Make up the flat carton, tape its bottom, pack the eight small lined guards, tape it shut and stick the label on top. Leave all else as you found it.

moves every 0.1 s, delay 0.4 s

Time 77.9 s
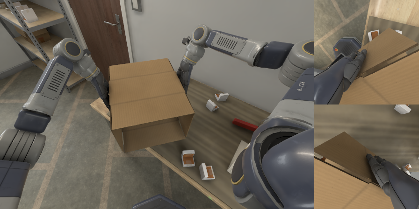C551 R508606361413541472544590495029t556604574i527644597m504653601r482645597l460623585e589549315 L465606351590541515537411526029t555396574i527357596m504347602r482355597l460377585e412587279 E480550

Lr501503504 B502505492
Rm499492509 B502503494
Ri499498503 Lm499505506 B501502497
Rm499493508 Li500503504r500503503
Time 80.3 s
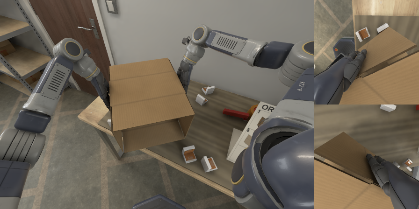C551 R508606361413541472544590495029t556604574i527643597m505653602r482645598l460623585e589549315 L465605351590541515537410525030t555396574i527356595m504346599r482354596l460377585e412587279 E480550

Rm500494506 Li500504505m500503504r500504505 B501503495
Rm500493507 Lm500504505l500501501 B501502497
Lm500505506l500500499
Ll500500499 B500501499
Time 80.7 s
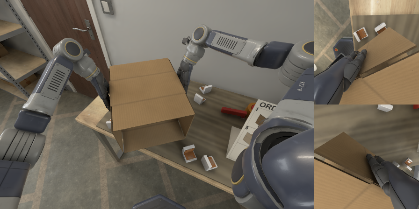C551 R508606361413541472544589495029t556604574i527643597m504653603r482645598l460623585e589548315 L465606351590541515537410526030t555396574i527356596m504346601r482355597l460378585e412587280 E480550

Ri500498502 Lr501504504l499500500 B501502497
Ll500500501 B502503495
Lm500505505 B502504493
Ri500498503 B502505492
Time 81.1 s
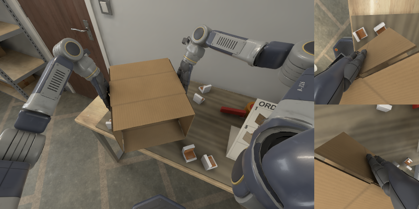C551 R508606361413541472544589495029t556604574i527643597m504653602r482645597l460623585e589548315 L465605351590541515537411526030t555396574i527357597m504346601r482355597l460377585e412587280 E480550

B503506490
B503507488
Li499503503m500505506 B504508487
Lr500503503 B504508486
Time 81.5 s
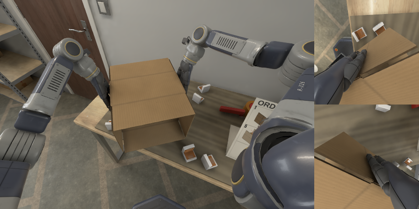C551 R508606361413541472544589495029t556604574i527643596m504653602r482645597l460623585e588548315 L465606351590541515537411526029t555396574i527357597m504347602r483356598l460377585e411587280 E480550

Rr501498502 Lm500504505 B504509485
B504509485
B505509484
Rr500498502 Lr500503504 B505509484
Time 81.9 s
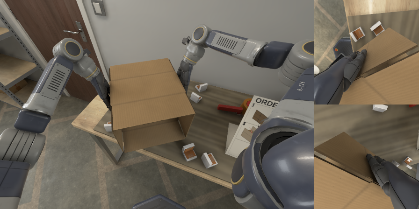C551 R508606361413541472544589495030t556604574i527644597m504654602r482645597l460623585e588548315 L465605351590541515537411526029t555396574i527357597m504347602r483356598l460377585e412587279 E480550

B505509485
Li500503503m500504504 B504509485
Ri500498502 B504509486
Lr500502503 B504508487
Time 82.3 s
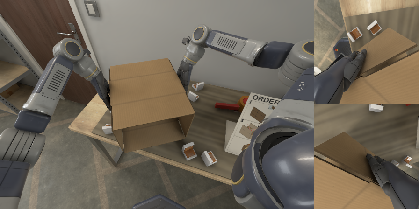C551 R508605361413541472544589495030t556604574i527644597m504653602r483645597l460623585e589548316 L465605351590541515537411526029t555396574i527357597m504346602r482356598l460377585e412587279 E480550

Ri500498501 Li500503504m500505505 B504507488
Ri500498502m499493507 Lr500502502 B503506489
Lr500503503 B502505491
Ri500497503 Lr500502502 B502504493
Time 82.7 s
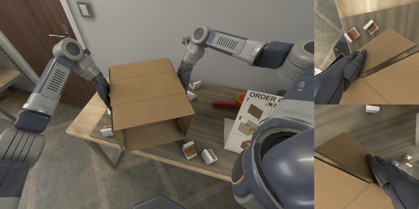C551 R508606361413541472544589495029t556604574i527644597m504653602r483645597l460623585e589548315 L465605351590541514537411526029t555396574i527357597m504346602r482355598l460377585e412587279 E480550

Ri500498503 Lr500502502 B502504494
Ri500498503 Li500503503m501505506r500503502
Rm499493508r500498503 Lr500503503 B500501499
Ri500498502 Li499503503 B500500499
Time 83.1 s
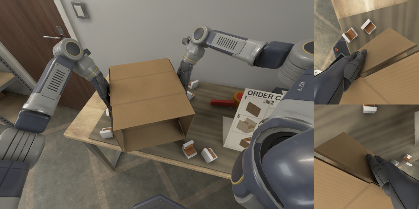C551 R508606361413541472544589495029t556604574i527644596m504653602r482645597l460623585e589548315 L465606351590541515537411526029t555396574i527356597m504347602r482355597l460377585e412587279 E480550

Ri500497502 Lm500505506r500504504 B501501497
Ri500498502r500498502 Lr500503503 B502503495
Ri500498502m500493507r500499501 Lm500505505r500503503 B502504493
Ri500497503 Lm500504504r500504504 B502505492
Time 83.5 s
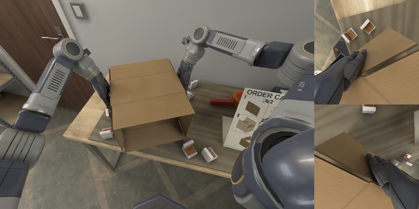C551 R508606361413541472544589495030t556604574i527644597m504654602r482645597l460623585e589548315 L465606351590541515537411526030t555396574i527356597m505346602r482355597l460377585e412587280 E480550

Ri500497503r500498502 B503506490
Lm500505506 B503507488
Ri500497504 Lr500504505 B504508487
B504508487
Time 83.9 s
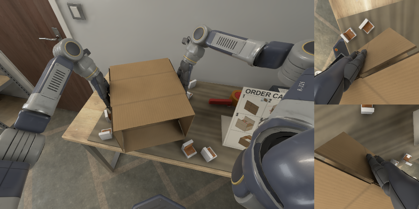C551 R508606361413541471544589495029t556604574i527644596m504654602r482645597l460623585e588548315 L465606351590541515537411526029t555396574i527357597m504346602r482355597l460377585e412587279 E480550

B504509486
Ri500497503 Lm500506505r500503504 B504509485
Lr500503503 B505509484
Rr501498502 Li500503503m500505504 B505509484
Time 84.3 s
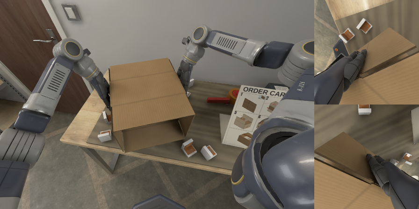C551 R508606361413541472544589495029t556604574i527643597m504653602r482645597l460623585e588548315 L465605351590541515537411526030t555396574i526357597m504346602r482355598l460377585e412587279 E480550

Ri500498503m499493507 Lm500506506r500502502 B505509484
Lr500502503 B504509485
Li500503504 B504509486
Ri500498502 B504508486
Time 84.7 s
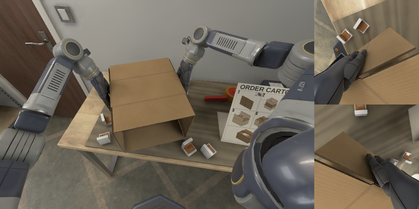C551 R508605361413541472544589495029t556604574i527643597m504653602r482645597l460623585e589548316 L465605351590541514537411526029t555396574i526357597m504347602r482355598l460377585e412587279 E480550

Li500503504r501504505 B504507487
Ri500499501r500498503 Lm501506507r501505505 B503506489
Ri500498502 Li500502503r501506506 B503506491
Ri500497503 Li500503503r501505505 B502505493
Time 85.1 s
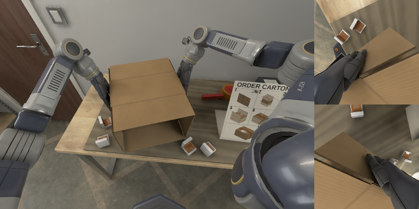C551 R508606361413541472544590495029t556604574i527644597m504653602r483645597l460623585e589548315 L465605351590541514537411526029t555396574i527356597m504347601r482355598l460377585e412587279 E480550

Rr500498502 Li500504504m500505505r500502501 B502503495
Rr500498502 B501502496
Li500501501m500504505r500501501
hold
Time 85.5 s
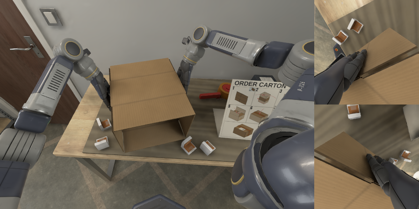C551 R508606361413541472544589495030t556604574i527644596m504654601r482645597l460623585e589548315 L465606351590541514537411526029t555396574i527357598m505347602r483356599l460377585e412587279 E480550

Rr500498502 Li499502502 B501501498
Lm499505505r499503503 B501503496
Rm500493508 Lm499506506 B502504493
Lm499505505 B502505492
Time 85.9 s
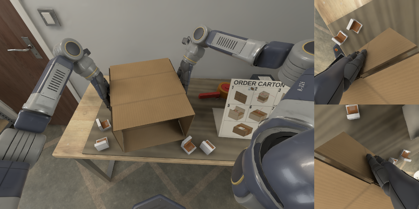C551 R508606361413541471544589495029t556604574i527643597m504653602r482645597l460623585e589548315 L465605351590541515537411526030t555396574i527356597m505346602r483355597l460377585e412587280 E480550

Lm500505506 B503506490
Rm500493507 Lr500503503 B503507489
Lm500506506 B504507487
Lm500505506r500503504 B504508486
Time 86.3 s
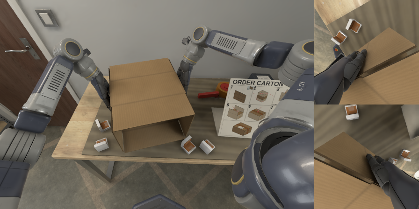C551 R508606361413541472544589495029t556604574i527643597m504654602r482645597l460623585e588548315 L465605351590541515537411525030t555396574i526356596m504346601r482355597l460377585e412587279 E480550

Lm500506506 B505509485
B505509485
Lm500505505 B504509485
Li500503504m500506506 B504509485
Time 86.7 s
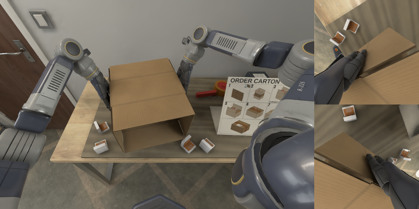C551 R508606361413541472544589495029t556604574i527643597m504653602r482645597l460623585e588548315 L465605351590541515537411526030t555396574i526356596m504346602r482355597l460377585e412587279 E480550

Lr501503503 B505509484
B505509484
Li501502502 B504509485
B504508487
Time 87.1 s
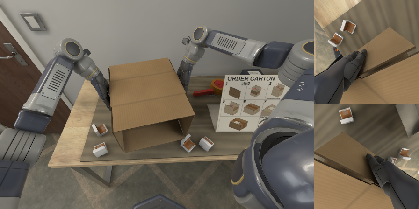C551 R508606361413541471544589495029t556604574i527643597m504653602r482645597l460623585e589548315 L465606351590541514537411526030t555396574i526356596m504346601r482355597l460377585e412587279 E480550

B504507488
Ri501498503 Li500503503 B503506489
Lm500506507 B502506490
Lr500503503 B502505492
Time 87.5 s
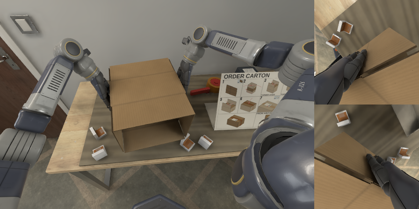C551 R508606361413541472544589495029t556604574i527643597m504653602r482645597l460623585e589548315 L465606351590541514537411526029t555396574i527356597m504347602r483355598l460377585e412587280 E480550

Ri500499502 B502504494
Rm499493507r500498502 B501502496
Ri500498503 Lr500503504
Ri500497503 Li499503503 B501501499
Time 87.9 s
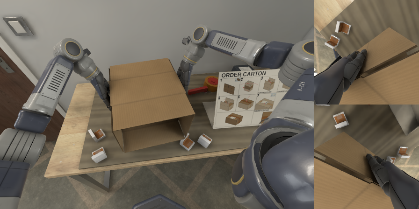C551 R508606361413541472544589495029t556604574i527644597m505653602r482645597l460623585e589548315 L465606351590541515537411526029t555396574i527357597m505346602r483355597l460377585e412587279 E480550

Ri500498502 Lr499503503 B501501498
Rr500498503 B501502496
Ri500499501 Lm500506506r500502503 B501504494
B502505492
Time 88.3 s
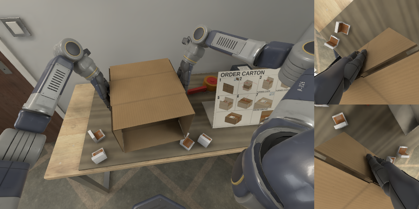C551 R508606361413541472544589495029t556604574i527644597m504653602r482645597l460623585e589548315 L465606351590541514537411526029t555396574i527357597m505347602r483355598l460377585e412587280 E480550

Ri500498502r500498502 B503505491
Lr500505506 B504506490
Rr500499502 Lr500502502 B504508488
Rr500498503 Lr500506506 B504508486
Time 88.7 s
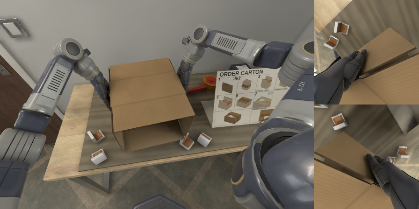C551 R508606361413541472544589495030t556604574i527644597m504653602r482645597l460623585e588548315 L465606351590541514537411526029t555396574i526357597m504347602r482355598l460377585e411587279 E480550

Rr500498502 Li500503503r500502501 B504509485
Ri500497503 Lr500503502 B504509485
Rm499492508 Li500503503m500505505r500501501 B504509485
Li500503504r500502502 B505509484
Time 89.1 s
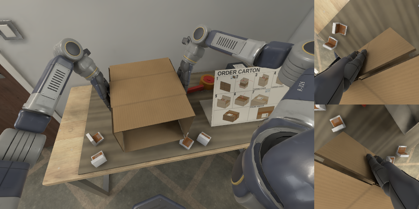C551 R508606361413541472544589495030t556604574i527644596m504654601r482646597l460623585e588548315 L465606351590541514537411526029t555396574i526357597m504347602r482355598l460377585e412587279 E480550

B505509484
Rm500493507r501500500 Li500503504r500502502 B505509485
Li500503503r500503503 B504509486
Rr501500499 Lm499505506 B504508486
